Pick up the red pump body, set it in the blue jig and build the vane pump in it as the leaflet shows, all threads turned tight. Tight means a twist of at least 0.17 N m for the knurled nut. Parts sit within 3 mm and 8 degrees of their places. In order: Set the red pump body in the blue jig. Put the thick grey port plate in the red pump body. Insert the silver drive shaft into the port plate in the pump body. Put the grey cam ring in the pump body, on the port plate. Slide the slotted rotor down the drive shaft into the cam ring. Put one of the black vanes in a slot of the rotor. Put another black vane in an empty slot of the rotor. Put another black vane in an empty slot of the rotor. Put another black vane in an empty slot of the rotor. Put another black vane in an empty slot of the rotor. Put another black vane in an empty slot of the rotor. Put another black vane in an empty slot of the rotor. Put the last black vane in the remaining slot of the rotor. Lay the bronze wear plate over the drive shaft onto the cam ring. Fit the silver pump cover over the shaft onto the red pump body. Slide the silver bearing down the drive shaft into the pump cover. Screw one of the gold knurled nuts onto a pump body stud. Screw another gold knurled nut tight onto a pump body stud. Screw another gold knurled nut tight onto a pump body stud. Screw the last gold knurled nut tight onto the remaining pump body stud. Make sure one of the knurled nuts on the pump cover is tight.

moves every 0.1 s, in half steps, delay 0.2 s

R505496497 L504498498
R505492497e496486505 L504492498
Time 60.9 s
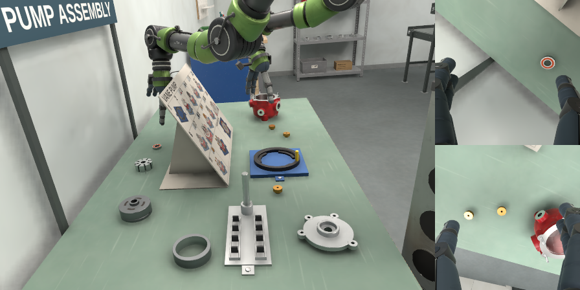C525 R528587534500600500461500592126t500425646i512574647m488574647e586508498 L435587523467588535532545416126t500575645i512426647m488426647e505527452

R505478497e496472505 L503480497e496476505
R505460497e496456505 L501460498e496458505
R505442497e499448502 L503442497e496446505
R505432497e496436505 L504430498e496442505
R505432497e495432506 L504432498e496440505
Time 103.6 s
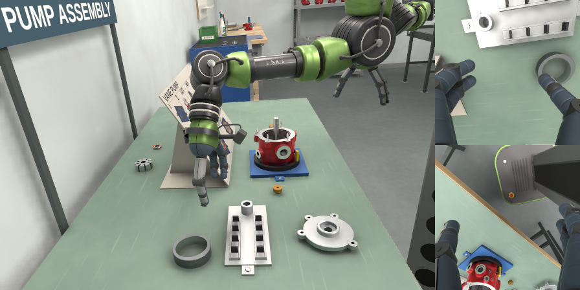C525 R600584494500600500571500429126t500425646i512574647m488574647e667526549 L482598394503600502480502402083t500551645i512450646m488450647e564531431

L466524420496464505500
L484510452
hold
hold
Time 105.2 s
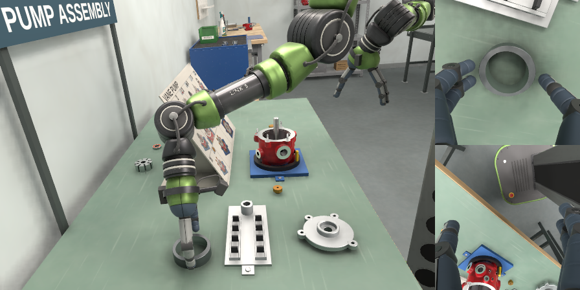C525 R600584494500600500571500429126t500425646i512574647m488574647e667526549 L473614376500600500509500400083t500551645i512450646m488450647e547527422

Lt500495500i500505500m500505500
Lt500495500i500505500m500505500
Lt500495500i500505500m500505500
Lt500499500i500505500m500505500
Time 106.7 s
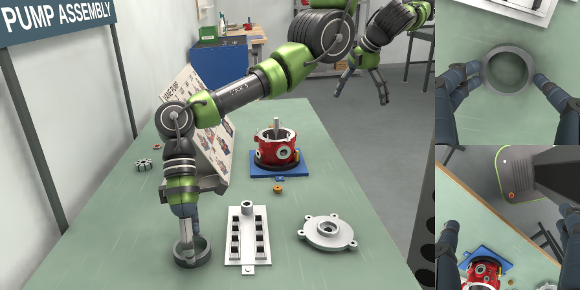C525 R600584494500600500571500429126t500425646i512574647m488574647e667526549 L473613376500600500509500400068t500543646i512458647m488458647e547527423

L502494501
L502490501
L502484501t500494500i500505500m500505500
L503484500t500494500i500505500m500505500
L503486500t500493499i500506499m500506499
Lt500492499i500507499m500507499
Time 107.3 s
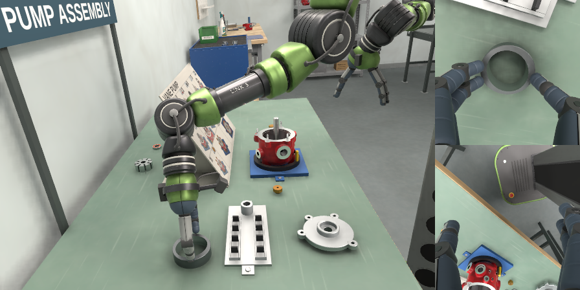C525 R600584494500600500571500429126t500425646i512574647m488574647e667526549 L473612376500600500509500400057t500537646i512463647m488462647e547527423

Lt500495500i500505500m500505500
Lt500496501i500504501m500504501
Lt500496501i500504501m500504501
Lt500495500i500504500m500505500
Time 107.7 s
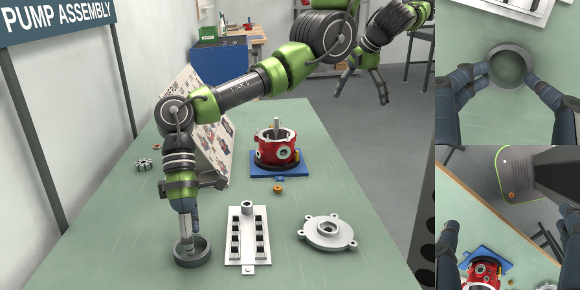C525 R600584494500600500571500429126t500425646i512574647m488574647e667526549 L473611376500600500509500400044t500530645i512469646m488469646e548527423

Lt500495500i500505500m500505500
Lt500495500i500505500m500505500
Lt500495500i500505500m500505500
Lt500495500i500505500m500505500
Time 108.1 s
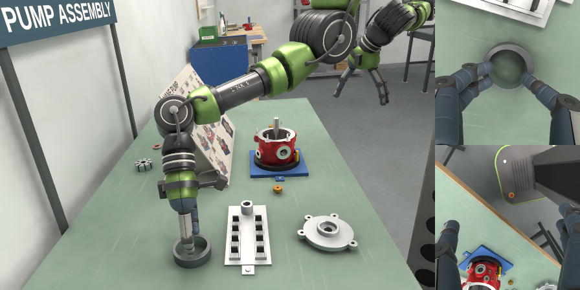C525 R600584494500600500571500429126t500425646i512574647m488574647e667526549 L473611376500600500509500400032t500524646i512475647m488474647e548527423

L503500500t500495500i500505500m500505500
L503508503t500495500i500505500m500505500
L505514504t500508500i500495500m500495500
L505512504t500518500i500485500m500485500
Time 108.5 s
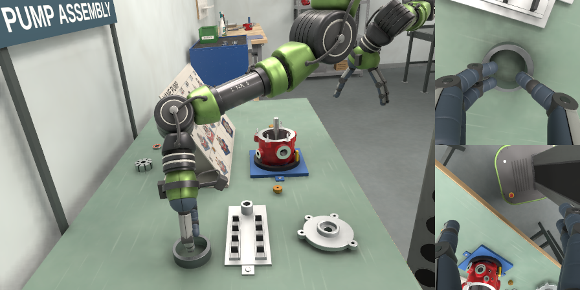C525 R600584494500600500571500429126t500425646i512574647m488574647e667526549 L473611376500600500509500400020t500518646i512481647m488480647e548527423

Lt500525500i500477500m500477500
Lt500526500i500473500m500470500
Lt500528499i500473499m500471499
L503504500t500516499i500484499m500484499
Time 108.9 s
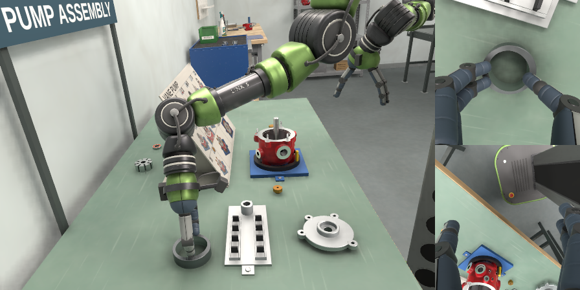C525 R600584494500600500571500429126t500425646i512574647m488574647e667526549 L473612376500600500509500400063t500540646i512461647m488460647e547527423

Lt500505500i500497500m500498500
Lt500498500m500504500
Lt500496500i500503500
Lt500497500i500502500
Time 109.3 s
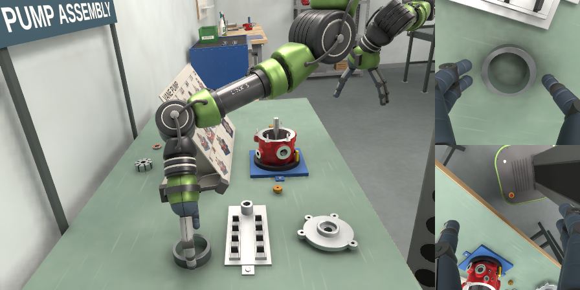C525 R600584494500600500571500429126t500425646i512574647m488574647e667526549 L473613376500600500509500400088t500553645i512448647m488448646e547527423

L503494500
L503480500
L503464500
L503454500
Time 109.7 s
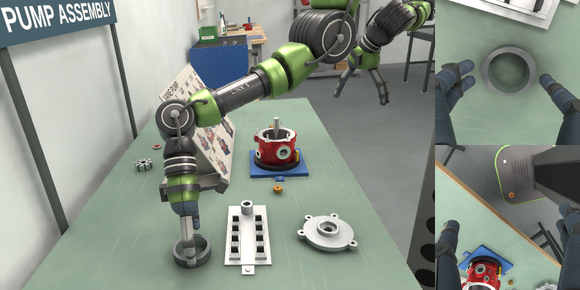C525 R600584494500600500571500429126t500425646i512574647m488574647e667526549 L473611376500600500509500400085t500551645i512450646m488449646e548527423

L503456500
hold
L502486501
hold
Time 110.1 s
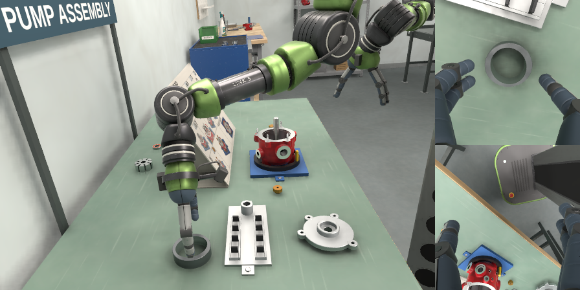C525 R600584494500600500571500429126t500425646i512574647m488574647e667526549 L473605376500600500509500400085t500551645i512450646m488449646e550528424

hold
hold
L503498497t500501500i500499500m500499500
Lt500502500
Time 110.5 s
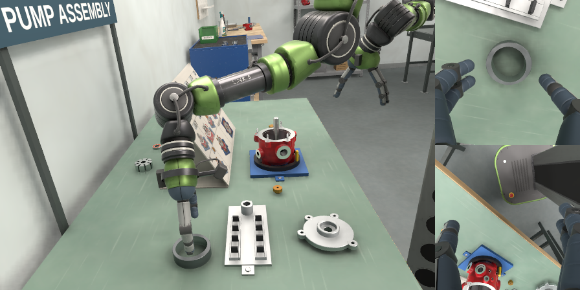C525 R600584494500600500571500429126t500425646i512574647m488574647e667526549 L473605376500600500509500400085t500551645i512450646m488449646e550528424

L504498495
L503498497i500499500
hold
hold
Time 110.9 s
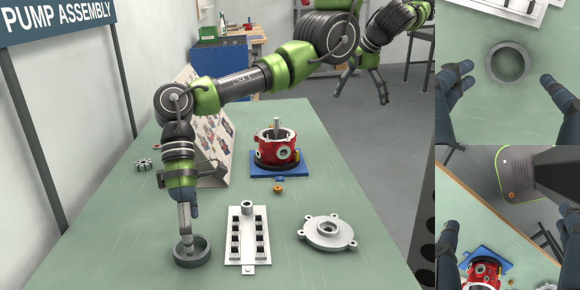C525 R600584494500600500571500429126t500425646i512574647m488574647e667526549 L473605376500600500509500400087t500553645i512449646m488449646e550528424

hold
hold
hold
L504496501
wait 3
L502514501
